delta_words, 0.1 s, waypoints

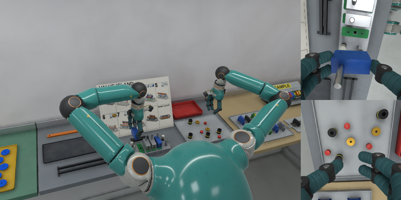R 407 826 1130, 0 100 0, -36 0 93, 22, tips 0 -20 145, 12 19 146, -12 19 147. L -15 829 928, -2 100 0, 42 1 -91, 51, tips 0 34 145, 12 -34 146, -12 -34 146. Base. Camera 982, 4 57 82, 100 -7 0

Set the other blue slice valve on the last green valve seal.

R left 1 up 1 tipaway 0 open 1t500499500i500501500m500500500 L right 30 down 55 away 5 cw 2 close 14t500487497i500511498m500511498 B500500500
